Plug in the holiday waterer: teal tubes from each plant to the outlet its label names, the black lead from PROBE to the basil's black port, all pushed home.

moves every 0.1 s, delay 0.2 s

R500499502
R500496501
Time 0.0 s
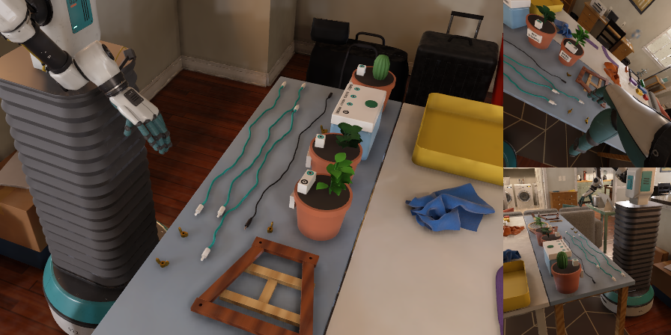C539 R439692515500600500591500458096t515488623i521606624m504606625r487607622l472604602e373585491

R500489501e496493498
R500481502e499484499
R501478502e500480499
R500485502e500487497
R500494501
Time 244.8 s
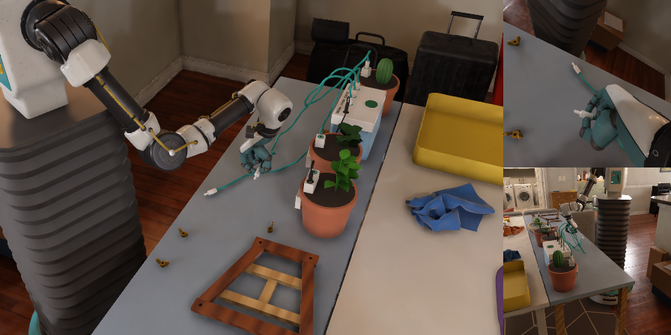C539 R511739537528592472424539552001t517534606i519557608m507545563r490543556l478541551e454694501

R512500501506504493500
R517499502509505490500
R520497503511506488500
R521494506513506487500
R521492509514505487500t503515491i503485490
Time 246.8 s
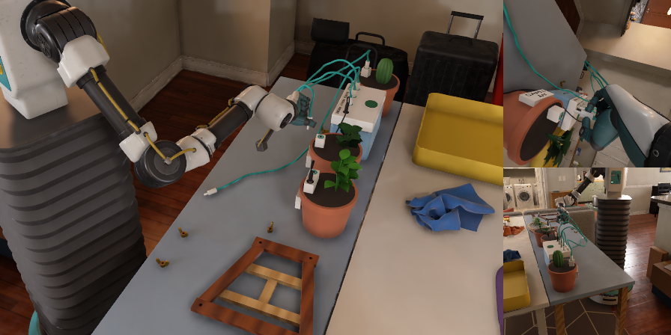C539 R548705557583548528465506593001t518534606i519557608m507545563r490543556l478541551e457684475

R515501496505503495500
R510505496502502497500i501486491
hold
hold
hold
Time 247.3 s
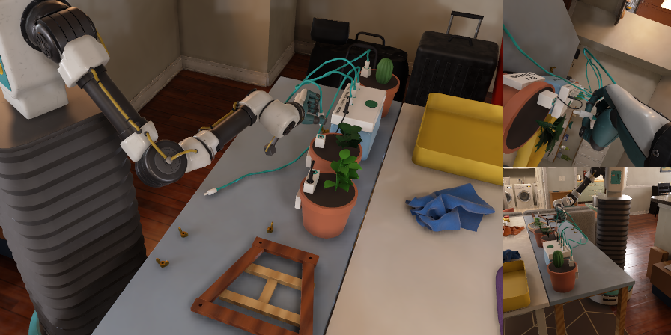C539 R554701556589536527470500596001t517534606i520557608m507545563r490543556l478541551e458684475

hold
hold
R504504501
hold
hold
R505504500
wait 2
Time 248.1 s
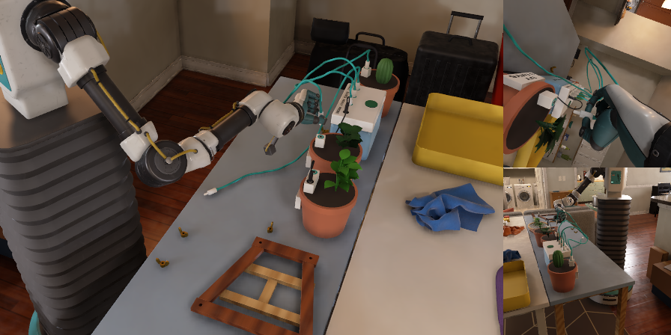C539 R554701557589536527470500596001t517534606i520557608m507545563r490543556l478541551e458684476

R507511502502500501500
R509519504504500502500
R510525504505500503500
R509525503504500502500t503514492
R507522501
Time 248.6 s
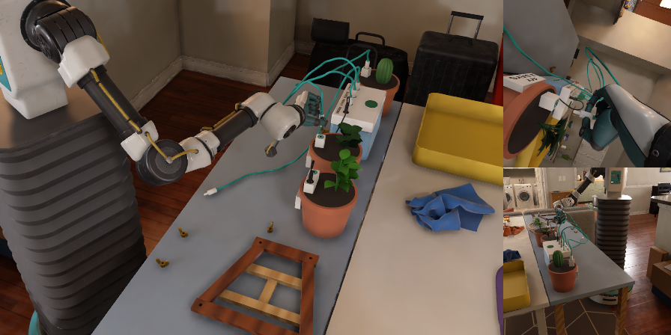C539 R556705558588537529471496595001t517534606i520557608m507545563r490543556l478541551e458686479

R505518500
R504512499
hold
hold
hold
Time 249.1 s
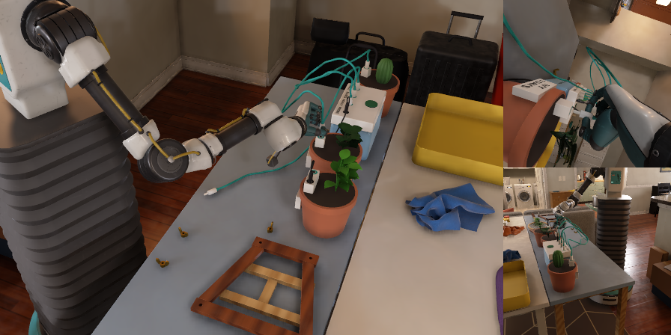C539 R557712559588537530471493595001t518534606i520557608m507545563r490543556l478541551e458687482

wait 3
R505505498
R505506498
R505508498
R504509499
R505510499500500501500
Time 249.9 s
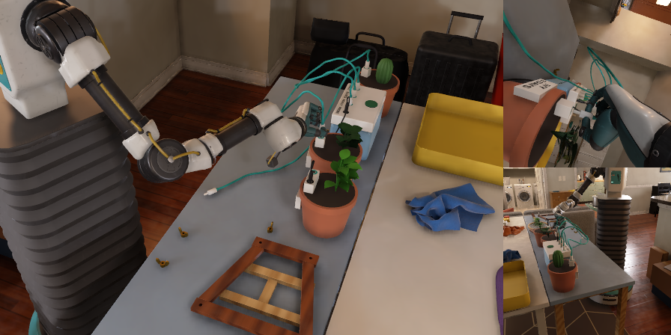C539 R557713559588537530471493595001t518534606i520557608m507545563r490543556l478541551e458687482

R505510499
R505509499501500502500
R505510498t504515491
R505509498501500501500t504518489i502483488
Rt505521487i503480486
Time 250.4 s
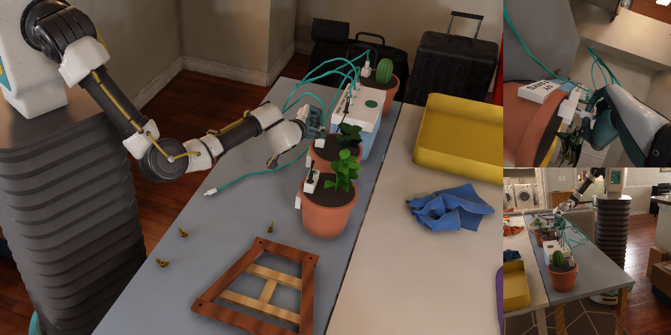C539 R557714559588538530471492595001t517534606i520557608m507545563r490543556l478541551e458687482

Rt505524485i504478484
Rt505526482i505477482
Rt505528479i506475479
R504511499501500501500t506528479
R504516497505500503500
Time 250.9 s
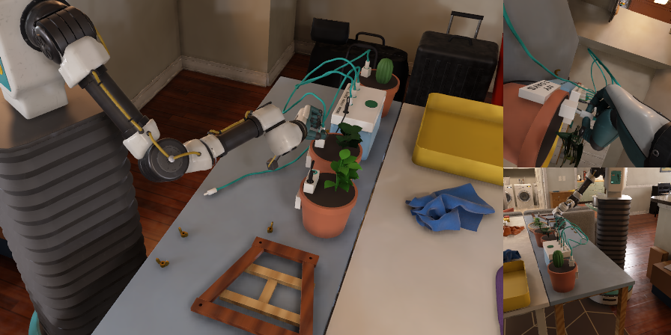C539 R557715558588537530471491595001t518535606i519556608m507545563r490543556l478541551e458687482

R504518496506500503500i506475480
R504516497504500502500
hold
hold
R505517497502500503500
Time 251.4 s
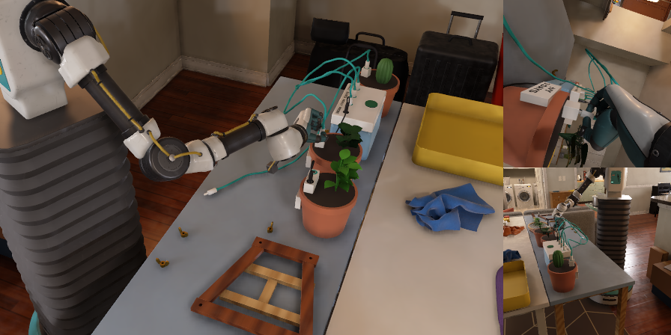C539 R557716558587537533471484594000t517535606i519557608m507545563r490543556l478541551e459686482

R506519496504500503500
R506519496503500502500t505526481i506474479
hold
hold
hold
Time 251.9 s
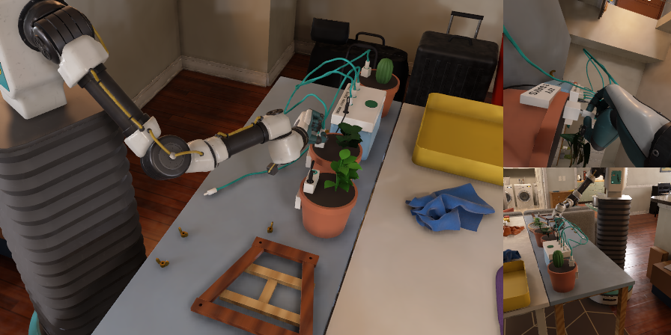C539 R557717558586537535471480594000t515537605i518558607m507545563r490543556l478541551e461685482

R505517496500500501500
hold
hold
hold
R504520496501500502500
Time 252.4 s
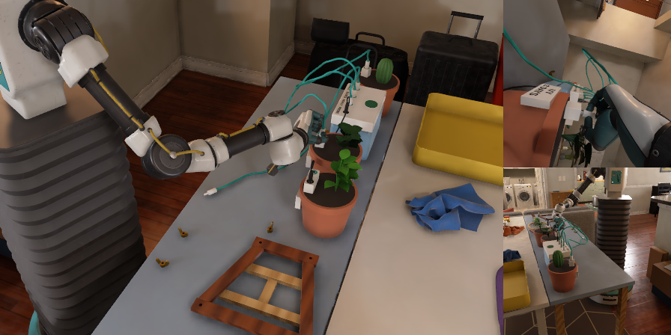C539 R557717558586537535471479593000t514537604i519558607m507545563r490543556l478541551e461685482

R503522495503500502500
hold
R504520495
Rt510525482i507471478
hold
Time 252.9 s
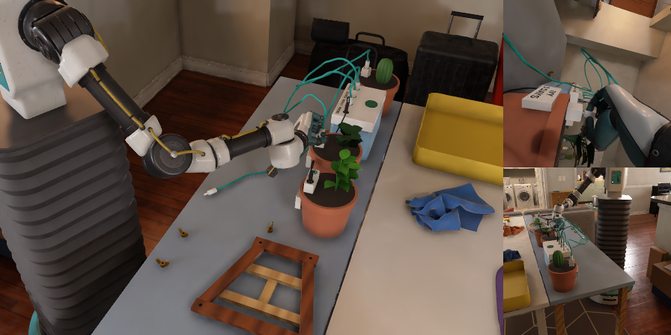C539 R557718558586537537471475592000t512538604i518559607m507545563r490543556l478541551e461684482

R504519495499501501500
hold
hold
R504521495501500501500
R505522495502500502500
R505522495502500502500
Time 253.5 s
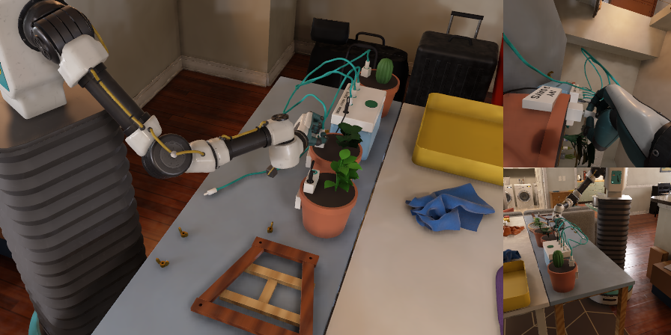C539 R557718558586537537471475592000t511538604i518559607m507545563r490543556l478541551e462684482

hold
hold
hold
R504521496
R504522496
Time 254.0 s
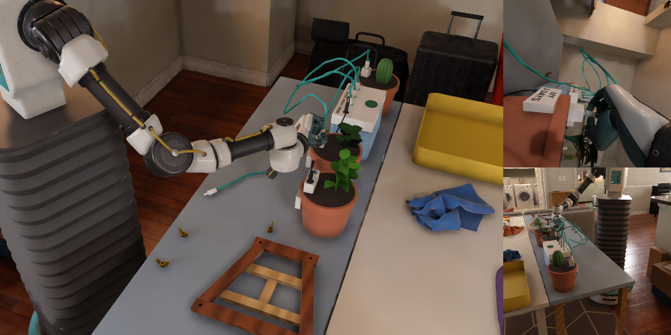C539 R557718558585536538471471591000t510539603i518559607m507545563r490543556l478541551e462684482

R504522496
hold
R505518495
hold
hold
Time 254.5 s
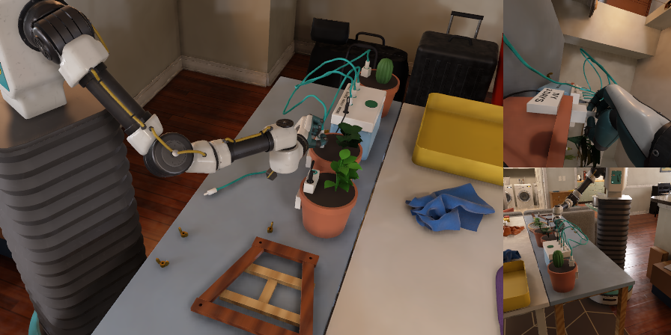C539 R557720558585536538471471591000t509539603i518559607m507545563r490543556l478541551e462684483

R504516497493501499500
R503513498488501498500
R503509499489500497500
R504507499492500498500
R504506499495500499500
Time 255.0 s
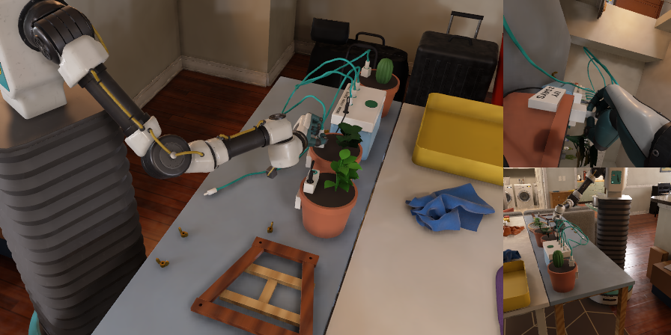C539 R557720558586538534471481594000t510539604i518559607m507545563r490543555l478541551e461685483

R504507499
hold
hold
R504507499499500500500t509524483i507472479r500500501
R505507499t507516491i504480488m500499503r500499503l500500502
Rt506502499i501495497m500499506r500499504l501499503
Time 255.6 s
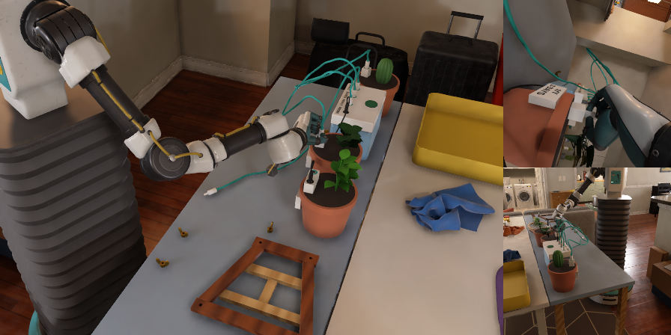C539 R557719558587537532471486595000t512538604i518559607m507545563r490543556l478541551e459686482

R505506498t505493503i499505500m499499510r500499506l500499505
Rt505492503i499506500m499499508r500499504l500499504
R505506498t504493502i499506500m500500505
R503505497t503495500r500500502l500500502
R500504496i500501500m500501503r500500502
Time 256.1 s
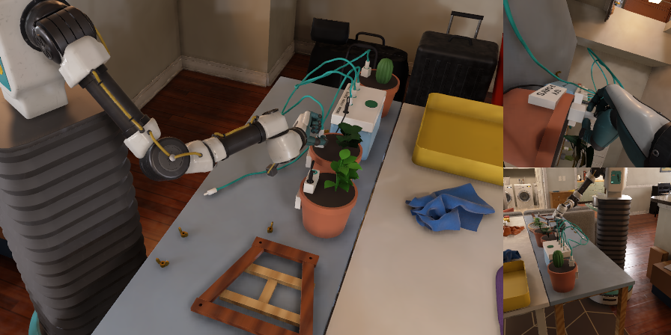C539 R557719558587537532471487595008t517530607i518564607m506543572r490541562l478540556e459686482

R495502494i500499500r500500502l500500502
R491499493r500500502
R490496493t499501500l501500501
R491496494t498502500r500499501
R495498495r500499501l501499501
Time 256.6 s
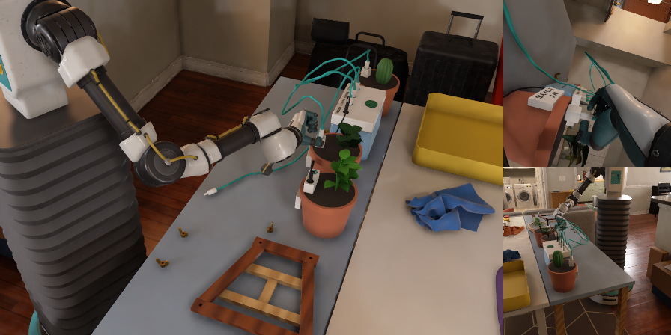C539 R552716556587538532471487595011t519528607i518565608m506544575r490541565l478540558e455686476

R499499497
R502502498t500501500
hold
hold
hold
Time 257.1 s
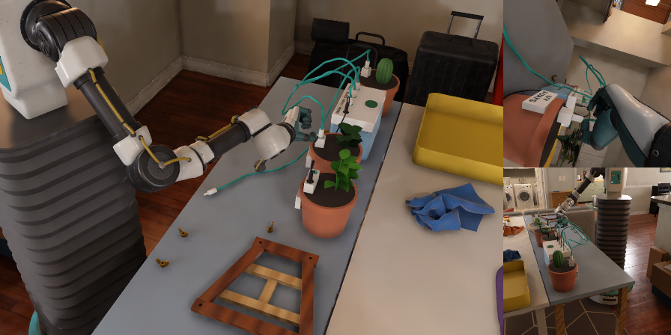C539 R549713555587538532471487595009t517530607i518565608m506544575r490540566l479539559e454685472

hold
hold
R505506497
hold
R505506497
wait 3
R499509498498499504500t500496500i500504500
R492513498496496509500
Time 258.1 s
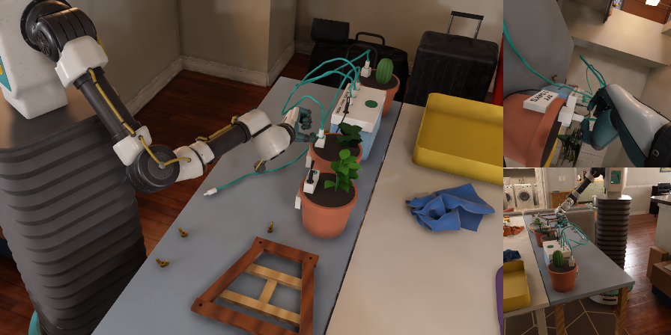C539 R549714555587538532471487595009t517530607i518565608m506544575r490540566l479539559e454685472

R485516497494494513500
R482517497492493515500m500500499
R481517497491494517500
R482515497491495517500
R483513497490495517500
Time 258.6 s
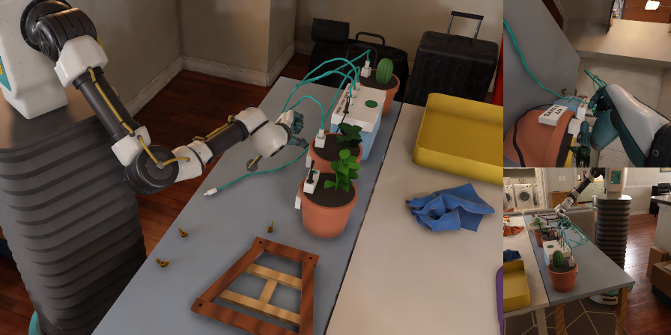C539 R539720554573559534465490593015t517526607i518568608m506544574r490540566l479539559e454683469

R484511497490496517500
R484510497490497517500
R484510497489497517500
R484510497489497517500
R483511497490498518500
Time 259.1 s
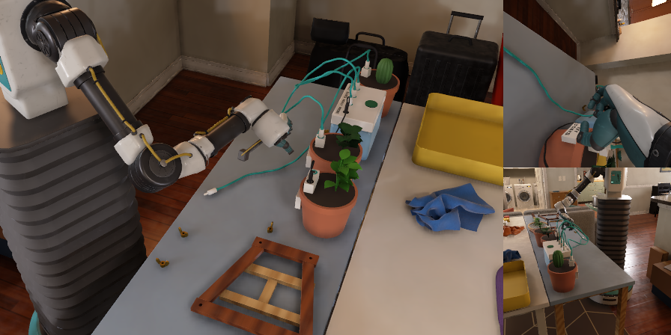C539 R527725553550583526461495592015t517526607i518568608m506544574r490540566l479539559e456683471

R481512497490498518500
R479513497490498518500
R478514495490498518500
R477514495491497518500
R476514495491497518500
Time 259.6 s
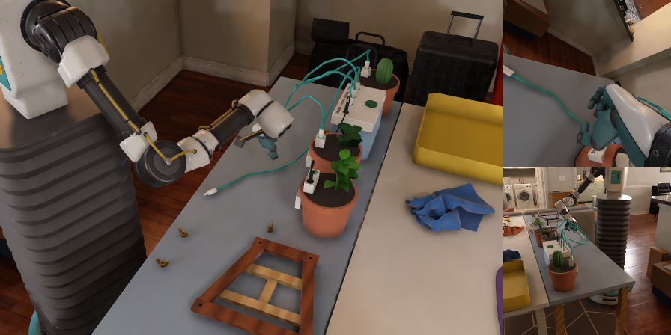C539 R514731550520597511459498591015t517526607i518568608m506544574r490540566l479539559e457686478

R475514495490497517500
R474513494490497517500
R474513493490497517500
R473513493490497518500
R474514494490496517500
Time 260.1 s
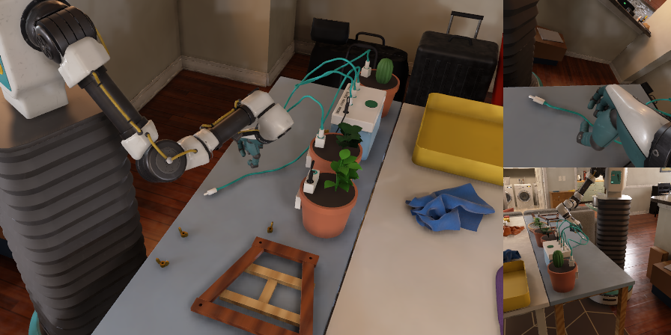C539 R498737546489599495454500589015t517526607i518568608m506544574r490540566l479539559e456689485

R476514495492496515500
R481513496493497512500
R487514497495498509500
R492515498496498507500
R497512499
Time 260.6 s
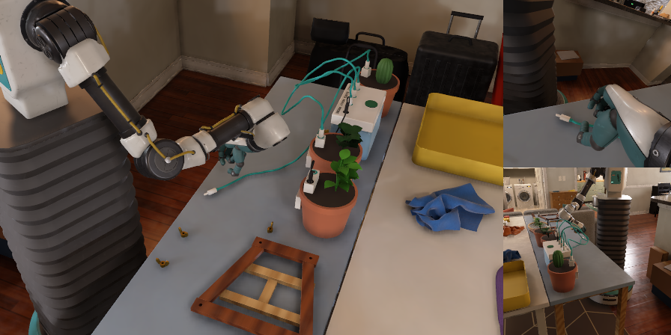C539 R485742543466592480449500586015t517526607i518568608m506544574r490540566l479539559e453693492

hold
hold
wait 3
R504503501
hold
R504503501
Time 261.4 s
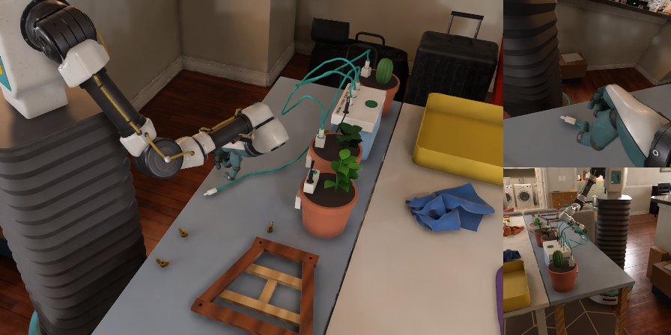C539 R483745543464591478449500586015t517526607i518568608m506544574r490540566l479539559e453694494

hold
hold
hold
R496507497500499500500
R489513493500498500500
R485522490500498500500
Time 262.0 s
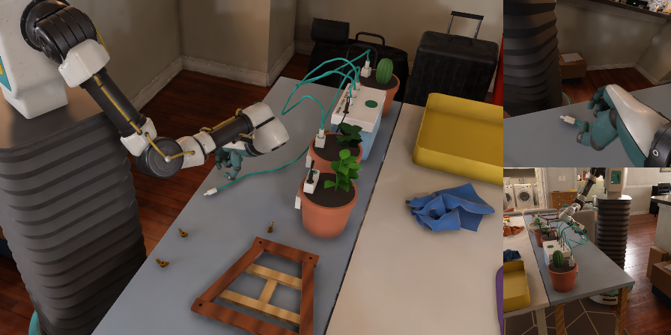C539 R483745542464591478448500585015t517526607i518568608m506544574r490540566l479539559e452694494

R485527491500498500500
R491529494
R499526498
R503519501
R503514501
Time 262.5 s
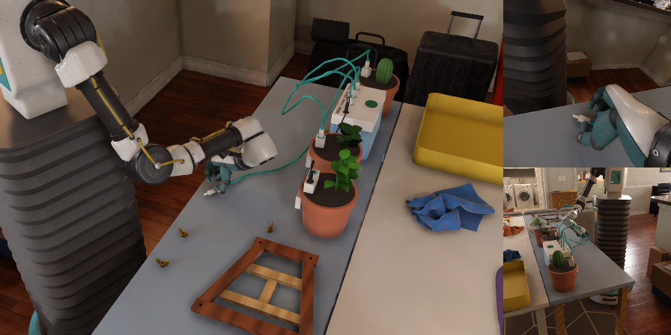C539 R476756539464591477446500584015t517526607i518568608m506544574r490540566l479539559e447697493

R503510500
R503508500
hold
hold
hold
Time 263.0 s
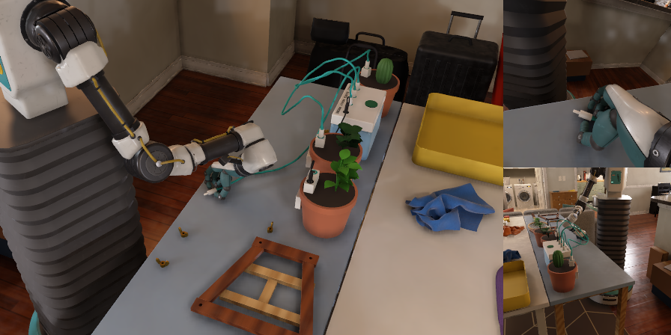C539 R476760539465591477446500584015t517526607i518568608m506544574r490540566l479539559e447697495

Rt500505500i500495500
hold
Ri500495500
Ri501495500
Rt500501500i501495500
Rt500502500i501495500
